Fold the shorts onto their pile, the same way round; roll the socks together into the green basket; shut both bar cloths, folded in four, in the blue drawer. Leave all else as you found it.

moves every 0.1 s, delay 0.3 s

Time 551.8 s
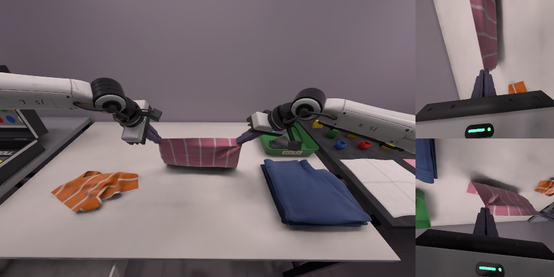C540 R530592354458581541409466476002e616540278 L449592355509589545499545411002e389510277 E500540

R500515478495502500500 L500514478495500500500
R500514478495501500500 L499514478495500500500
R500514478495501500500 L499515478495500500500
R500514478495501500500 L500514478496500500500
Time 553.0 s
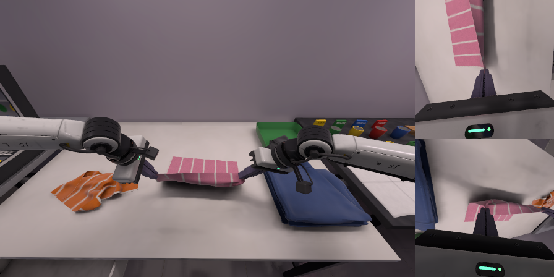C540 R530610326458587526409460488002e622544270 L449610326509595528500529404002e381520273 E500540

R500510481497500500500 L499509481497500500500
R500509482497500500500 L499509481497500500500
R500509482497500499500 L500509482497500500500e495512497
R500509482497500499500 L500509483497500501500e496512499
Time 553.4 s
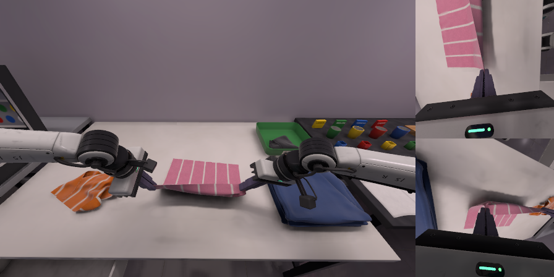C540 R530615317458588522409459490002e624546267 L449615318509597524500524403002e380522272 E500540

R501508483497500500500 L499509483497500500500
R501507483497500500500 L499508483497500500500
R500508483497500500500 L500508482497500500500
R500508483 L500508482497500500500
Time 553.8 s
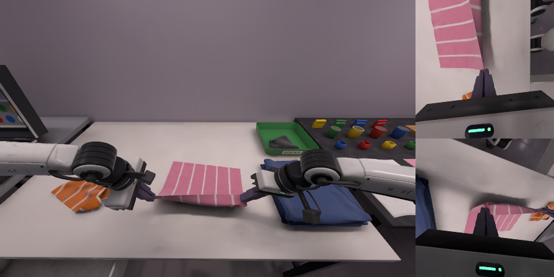C540 R530619309458589518409459492002e625547265 L449619310508598520500520402002e378526271 E500540

R501508483498500500500 L499507483497500500500
R500507484497500500500 L499506485497500500500
R500504491 L500504491
R501501497 L500502497
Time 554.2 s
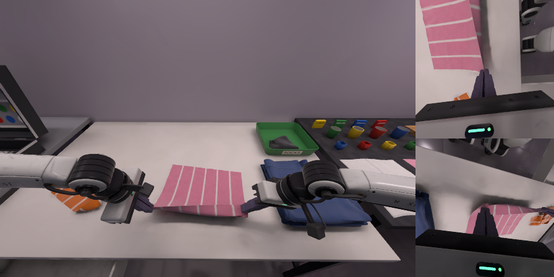C540 R530623301458589515409458494002e626549262 L449623301509598516500516401002e376529270 E500540

hold
hold
R500495503 L500495504
R500490506499501499500 L501490509499501501500
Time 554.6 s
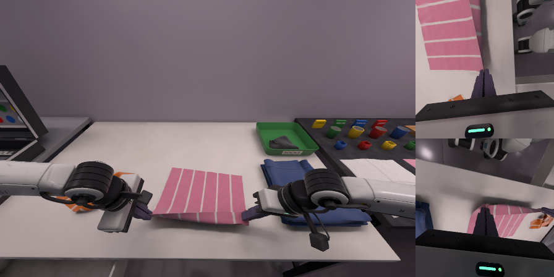C540 R530624297458590513409458495002e627549261 L449624298509599514500514401002e376529269 E500540

R501488508 L501489511
R501488509500501500500 L501490512499501500500
R501489509500502500500 L501490512500502500500
R501490509 L501491513
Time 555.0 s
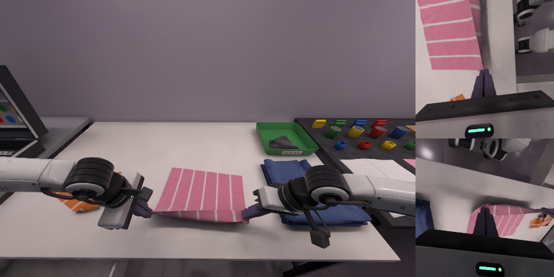C540 R530622299458590512409458495002e627548262 L449622300509599513499513401002e377528270 E500540

R501492510499501500500 L502492514499501500500e506492505
R501494512499502500500 L502493515
R501494514e496493507 L502494516499502500500
R501493514499502500500e496493507 L502494517
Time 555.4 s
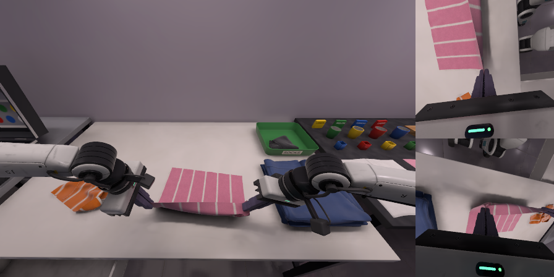C540 R530617303458590513409458497002e626547263 L450618305508599513497513401002e378526271 E500540

R502494516 L502495518500502500500
R502496516499502500500 L502495519500502500500
R502497517500503500500 L502496520499502500500
R502498518500503499500 L502497521499502500500
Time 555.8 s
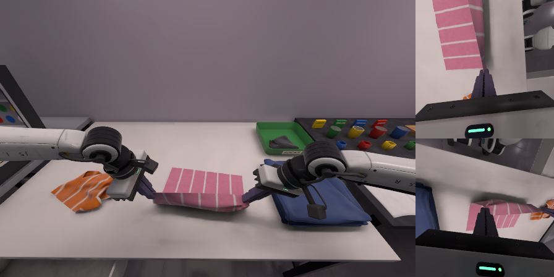C540 R531614309459590512409458501002e625544266 L451615313509599511495511401002e382523275 E500540

R502500518500502498500 L502498520500502500500
R502503517500502498500 L502500520500502500500
R502506517500502498500 L503503520
R502509517500502497500 L503505520500501500500
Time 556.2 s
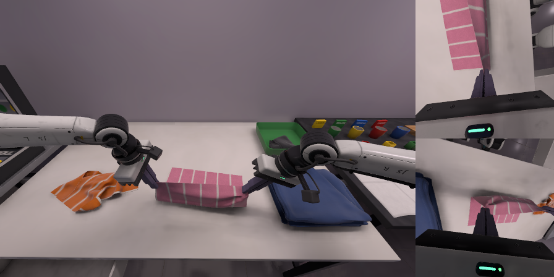C540 R531613316460591513409459504002e623544269 L452613321509599509492510401002e384523278 E500540

R502510516500502497500 L502508520500502500500
R502511516500502498500 L502510520500502500500
R502512515500501498500 L502512518501502500500
R502512515500502497500 L502512518e512505510
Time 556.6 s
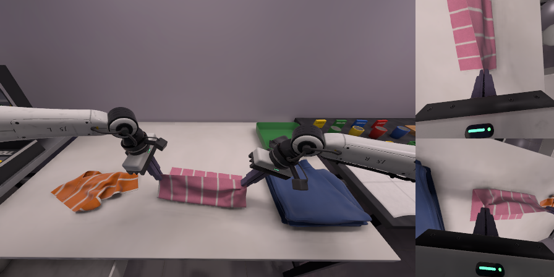C540 R532615323463592514408462507002e619545273 L453614330509599509490510401002e388524282 E500540

R502511514 L502512517500501500500
R502510513500501499500 L502512516500502500500
R502510512 L502512514
R501510512 L501511513
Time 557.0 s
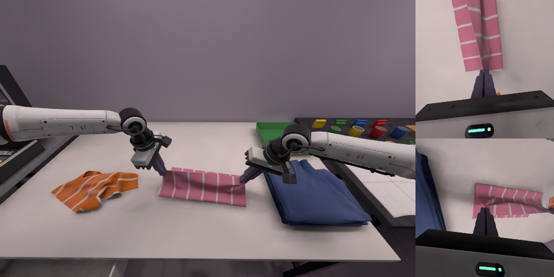C540 R533620330467593514407466509002e616547277 L454619338510599509487510401002e393527286 E500540

R501510511 L501512513
R502511510 L501512513
R501511509 L501512511
R501510509 L501511510
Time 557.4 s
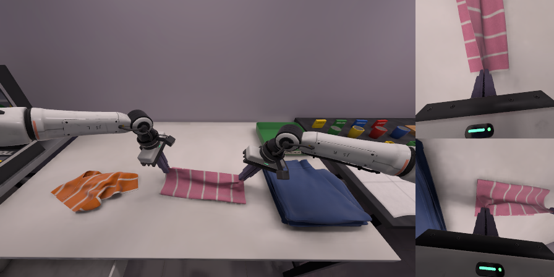C540 R534625336468594514406466510002e613549280 L454624344510599508485510402002e397531290 E500540

R502510509 L501512510
R501511508 L501512510
R501511508 L501512509
R501510507 L501511508
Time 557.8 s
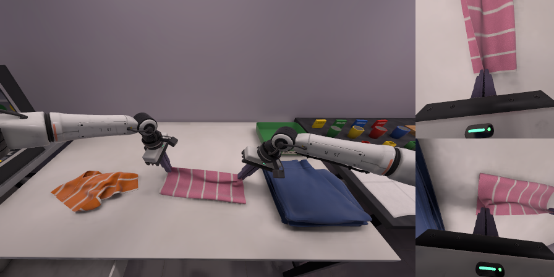C540 R534630340468594514406466510002e611551281 L455630349510599508486510402002e401535292 E500540

R501506504 L500507504
hold
hold
L500501500
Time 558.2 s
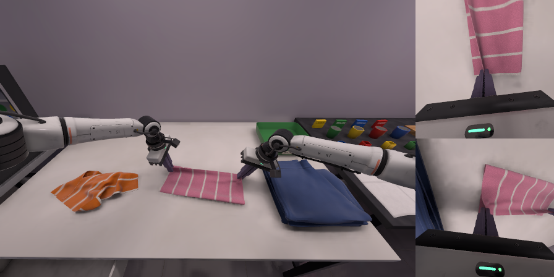C540 R535634343468594514406466510002e609553283 L455635354510599508486510402002e405539294 E500540

R500500500500500500540 L500501500500500500540
R502498500500500500540 L501500503500500500540
R505496500500500500540 L501499506500500500540
R507493499500500500529 L502499509500500500540
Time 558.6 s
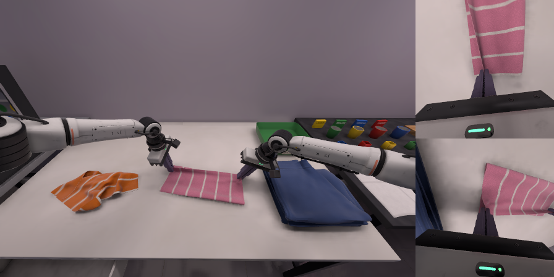C540 R535635344468594515406466510002e608554283 L455636354510599509486510402002e405539294 E500540

R509492498 L501498511500500500524
R509492499 L501496509
R506491499 L501495507
R504493500 L501496505
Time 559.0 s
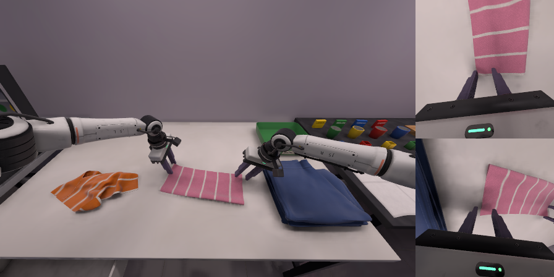C540 R538632343468594515406466510042e611552281 L456635357510599509486510402046e408540295 E500540

Re500495501
hold
hold
hold
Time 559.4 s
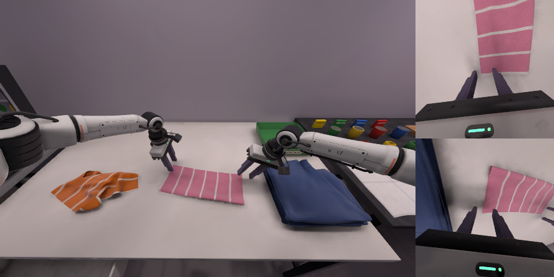C540 R540630343468594515406466510046e612551280 L456634360510599509486510402046e409540296 E500540

hold
R501493499 L500487500500500500490
R502485499 L500476500
R502482500 L499478500500503501500
R503484501 L499487500499506501500
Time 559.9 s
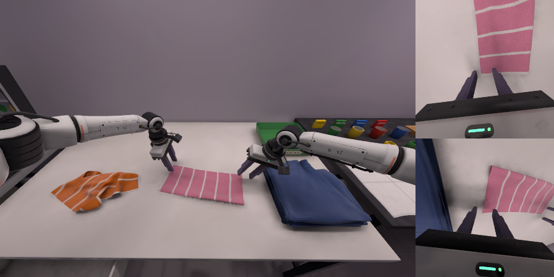C540 R540630343468594515406466510046e612550280 L456634359510599509486510402046e409540296 E500540

R504486500499501499500 L500492499499508502500
R505487499499503498500 L499494498500510503500
R506487498499504498500 L498494497500511503500
R507488497498505497500 L497495497499511502500
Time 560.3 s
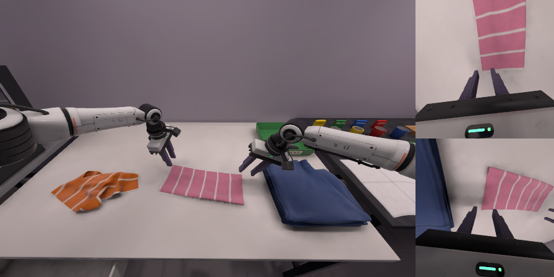C540 R541623343468594515406466510046e613548280 L456626359509599508481510402036e408536296 E500540

R508488496497506496500 L497495496499511502500
R510489495498506496500 L497495495500511503500
R512489493498506497500 L497495493500512503500
R514489491497506497500 L496496493499512503500
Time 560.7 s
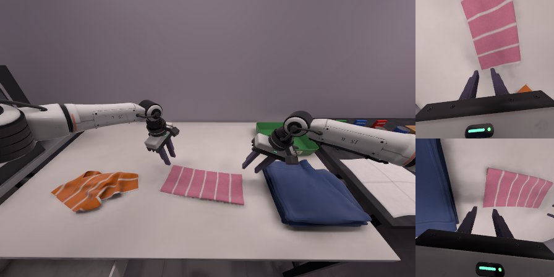C540 R543617342472595515406470516046e614545279 L455623358507600506465508407036e408535296 E500540

R515489491497507496500 L496497493499513503500e499494499
R515490490498507496500 L496498493499513503500e499494499
R517490489498507496500 L497498492500513503500e498495499
R518490489497507496500 L498498492500514504500
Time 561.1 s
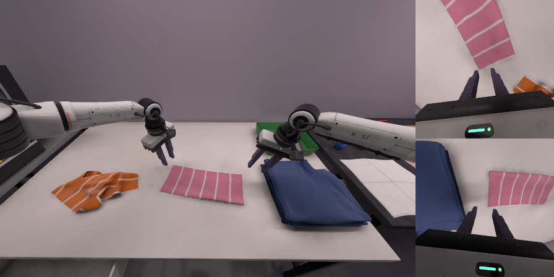C540 R548612339478597513407476526046e616541278 L454621356503600505449506414036e407533295 E500540

R518491490497507496500 L498498493499514504500
R517492491497507496500 L498499494499514503500
R517492490497506497500 L499500494499514502500
R517492490497506498500 L500500493499514501500
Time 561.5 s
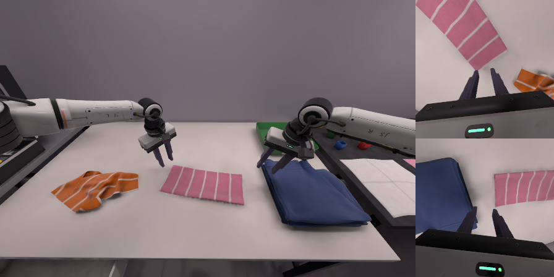C540 R556608335486598512409482537046e619538274 L452620352499600504432503427036e407530295 E500540

R518492490498506498500 L500500494499514500500
R518493490498505499500 L500501494499514499500
R518493491498505499500 L500502494499514499500
R518493491498506498500 L500502495499514500500
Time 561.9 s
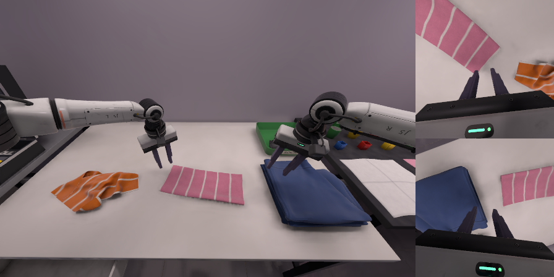C540 R565604330492599509413488548046e623536269 L452620349497600503416499446036e405530294 E500540

R518494491498506498500 L500502495499513500500
R518495491497505499500 L500502495499512500500
R517495491497505499500 L500502495499512500500
R518495491498505498500 L501503495499512500500
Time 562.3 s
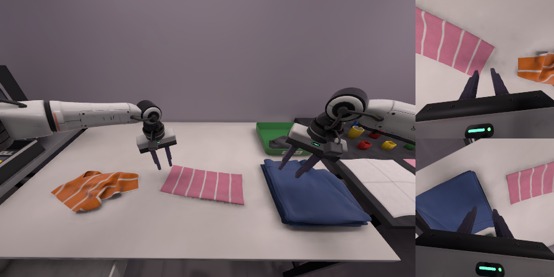C540 R572601326494600507416491554046e626536265 L452620347498600503407499463036e404531293 E500540

R517495491499504498500 L501503495499512499500
R517496492498504499500 L500503495499511499500
R517497492498505499500e504495490 L500503496499511500500
R516497492498504499500e505497489 L501504496500511500500
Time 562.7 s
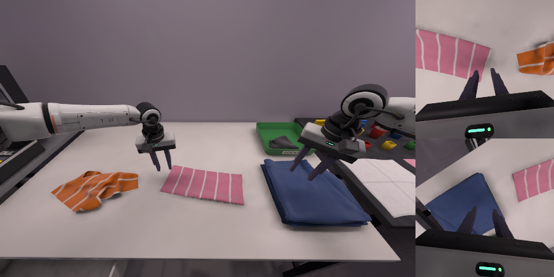C540 R579599322496600504421494561046e628535260 L452621345499600502402499481036e403531293 E500540

R516497492498504499500e505500489 L501504496500510500500
R516498492498504499500 L500504496499510500500
R516498493499504499500 L500504496499510500500
R514498493499504499500 L501504497499509500500
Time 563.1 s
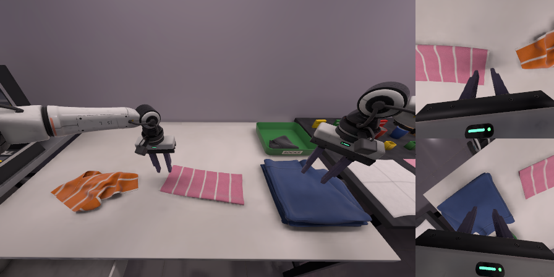C540 R587597319498600502425497566046e631534255 L452623343500600501400500498036e401532292 E500540

R509499495499502499500 L500502498500505500500
hold
hold
hold
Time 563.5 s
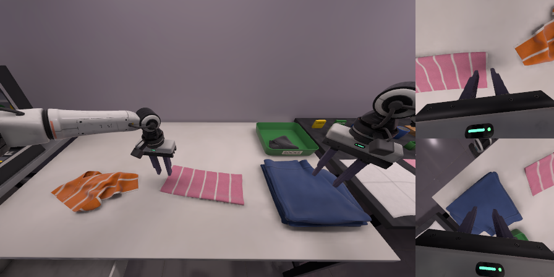C540 R594596315500600500430500571046e633535250 L453625341500600500401500514036e401534292 E500540

hold
L501502501
L501505501
L500506501
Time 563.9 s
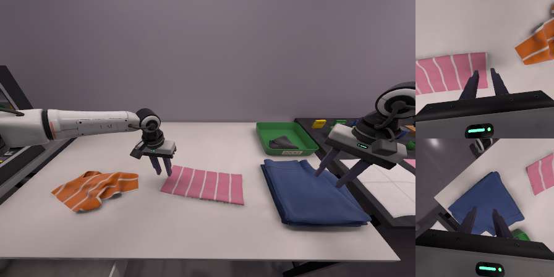C540 R594596315500600500429500571046e632535250 L452625341500600500401500514036e401533292 E500540

L500506501
L500506501
L500506500
L500505500
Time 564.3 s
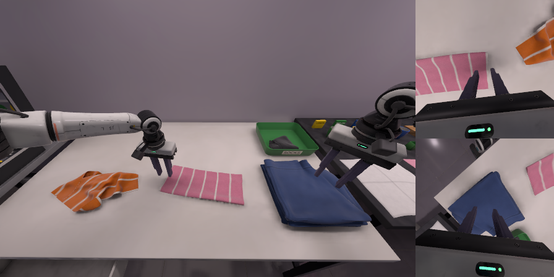C540 R594596315500600500429500571046e632535250 L453627341500600500401500514036e402535292 E500540

L501505501
L501506501
L500506501
L500505501
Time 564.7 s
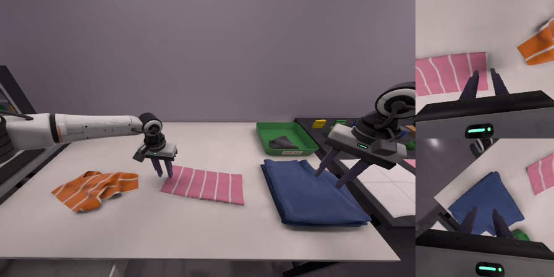C540 R594596315500600500429500571046e633535250 L453629342500600500401500514036e402536293 E500540

L501505501
L501506501
L500506501
L500506501
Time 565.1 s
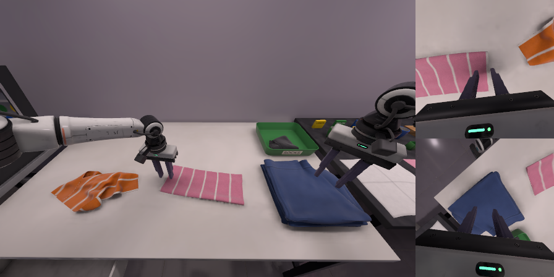C540 R594596315500600500429500571046e632535251 L453632342500600500401500514036e403537293 E500540

L500505501
L500505501500500499500
L500506501
L500506501500500500500e502501501
